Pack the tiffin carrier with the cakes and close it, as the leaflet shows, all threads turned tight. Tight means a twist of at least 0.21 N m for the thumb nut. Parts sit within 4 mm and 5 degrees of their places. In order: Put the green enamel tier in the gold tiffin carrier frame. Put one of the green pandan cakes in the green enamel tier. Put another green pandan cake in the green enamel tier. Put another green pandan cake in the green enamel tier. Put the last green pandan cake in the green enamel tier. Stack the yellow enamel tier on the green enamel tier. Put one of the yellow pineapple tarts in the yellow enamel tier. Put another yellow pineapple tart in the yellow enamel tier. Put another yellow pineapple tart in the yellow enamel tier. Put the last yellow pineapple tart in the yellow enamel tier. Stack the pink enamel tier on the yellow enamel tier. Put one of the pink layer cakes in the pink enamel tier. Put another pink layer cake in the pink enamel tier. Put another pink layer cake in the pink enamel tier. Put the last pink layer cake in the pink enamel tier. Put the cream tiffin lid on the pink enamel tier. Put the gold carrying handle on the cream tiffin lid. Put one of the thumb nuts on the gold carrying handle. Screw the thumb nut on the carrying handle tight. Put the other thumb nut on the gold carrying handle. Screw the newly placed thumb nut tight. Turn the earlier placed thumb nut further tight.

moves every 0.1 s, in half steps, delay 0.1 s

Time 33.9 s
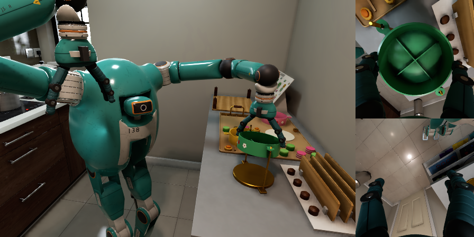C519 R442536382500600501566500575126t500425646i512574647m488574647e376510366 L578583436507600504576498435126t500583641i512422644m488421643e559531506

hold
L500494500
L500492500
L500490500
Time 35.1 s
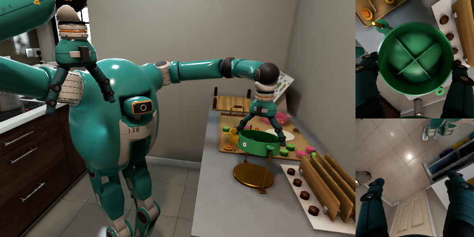C519 R442536382500600501566500575126t500425646i512574647m488574647e376510366 L578582436507600504576498435126t500583641i512422644m488421643e559530505

L498508499
hold
hold
hold
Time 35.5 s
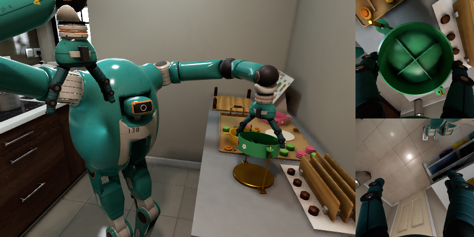C519 R442536382500600501566500575126t500425646i512574647m488574647e376510366 L578583435507600504576498435126t500583641i512422644m488421643e559531505

L500494500
L500490500
L500488500
L500488500
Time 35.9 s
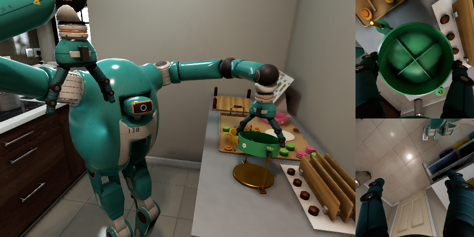C519 R442536382500600501566500575126t500425646i512574647m488574647e376510366 L578582435507600504576498435126t500583641i512422644m488421643e559530505

L503490499
L503494499
L503500499
L501504498
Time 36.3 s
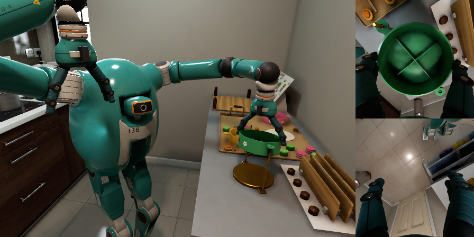C519 R442536382500600501566500575126t500425646i512574647m488574647e376510366 L578581435507600504576498435126t500583641i512422644m488421643e559530505

L500508500
L500508500
L500506500
L500506500
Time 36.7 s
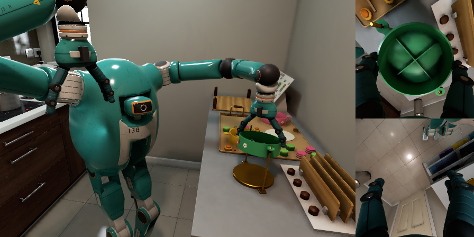C519 R442536382500600501566500575126t500425646i512574647m488574647e376510366 L578582435507600504576498435126t500583641i512422644m488421643e559530505

hold
hold
hold
L500494500
L500490500
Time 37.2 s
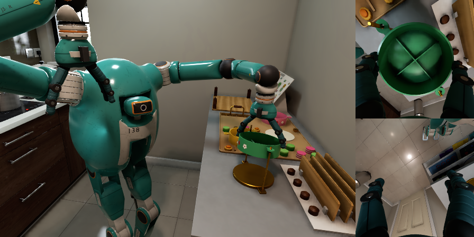C519 R442536382500600501566500575126t500425646i512574647m488574647e376510366 L578583435507600504576498435126t500583641i512422644m488421643e559531505

L500488500
L498490499
L498490499
L498492499
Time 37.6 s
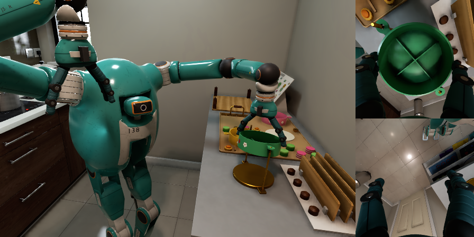C519 R442536382500600501566500575126t500425646i512574647m488574647e376510366 L578581435507600504576498435126t500583641i512422644m488421643e559530505

L500498500
L500504500
L500508500
L500508500
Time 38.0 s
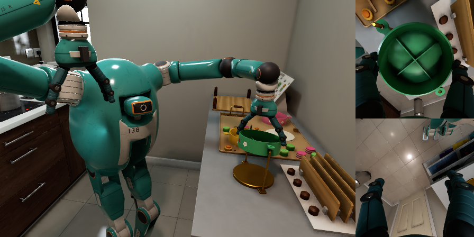C519 R442536382500600501566500575126t500425646i512574647m488574647e376510366 L578581435507600504576498435126t500583641i512422644m488421643e559530505

L500506500
L498506499
hold
L500500500
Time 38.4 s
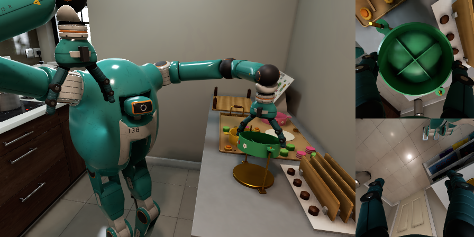C519 R442536382500600501566500575126t500425646i512574647m488574647e376510366 L578583435507600504576498435126t500583641i512422644m488421643e559531505

hold
hold
L500494500
L500490500
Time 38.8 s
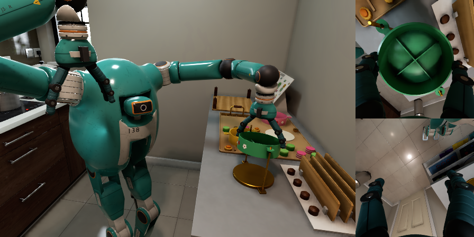C519 R442536382500600501566500575126t500425646i512574647m488574647e376510366 L578583435507600504576498435126t500583641i512422644m488421643e559531505

L500490500
L500490500
L500490500
L499492497
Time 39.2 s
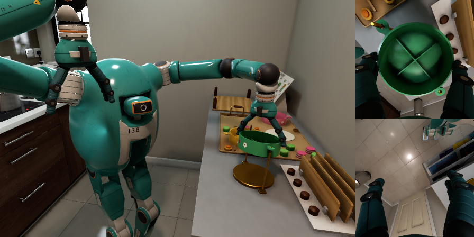C519 R442536382500600501566500575126t500425646i512574647m488574647e376510366 L578582435507600504576498435126t500583641i512422644m488421643e559530505

L499498497
L499504497
L500506500
L500508500
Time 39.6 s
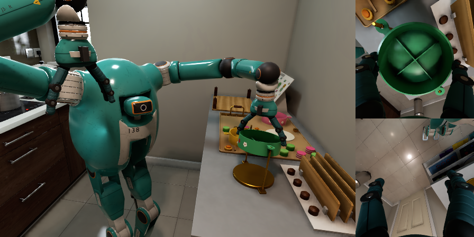C519 R442536382500600501566500575126t500425646i512574647m488574647e376510366 L578581435507600504576498435126t500583641i512422644m488421643e559530505

L500508500
L498506499
Lt500471509m500524508
L500500500
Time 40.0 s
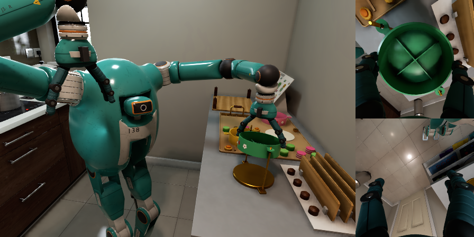C519 R442536382500600501566500575126t500425646i512574647m488574647e376510366 L578583435507600505576498435126t500583641i512422644m488421643e559531505

hold
hold
L500494500
L500492500
L500490500
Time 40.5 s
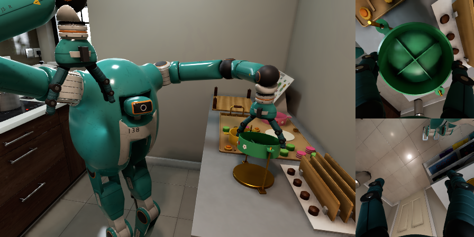C519 R442536382500600501566500575126t500425646i512574647m488574647e376510366 L578583435507600505576498435126t500583641i512422644m488421643e559531505

L500490500
L501490498
L499492497
L499498497
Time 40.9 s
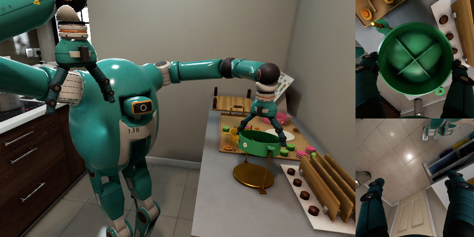C519 R442536382500600501566500575126t500425646i512574647m488574647e376510366 L578581435507600505576498435126t500583641i512422644m488421643e559530505

L498506499
L500510500
L500510500
L500506500
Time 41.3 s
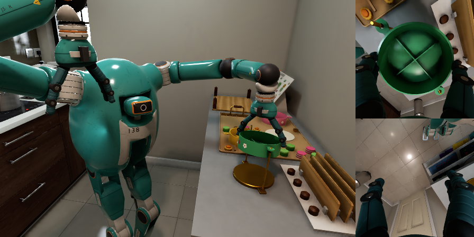C519 R442536382500600501566500575126t500425646i512574647m488574647e376510366 L578582435507600504576498435126t500583641i512422644m488421643e559530505

hold
hold
hold
L500494500
L500488500
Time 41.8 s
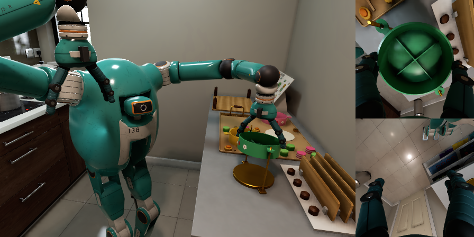C519 R442536382500600501566500575126t500425646i512574647m488574647e376510366 L578583435507600504576498435126t500583641i512422644m488421643e559531505

L499486497
L499488497500502500500
L499496497t500472509i500523507
L498504499
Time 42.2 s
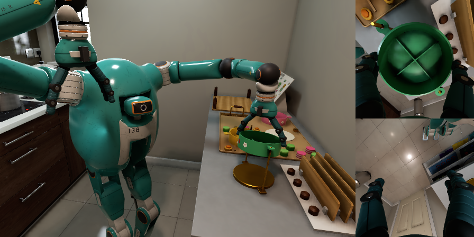C519 R442536382500600501566500575126t500425646i512574647m488574647e376510366 L578581435507600504576498435126t500582641i512422644m488421643e559530505

L500510500
L500510500
hold
hold
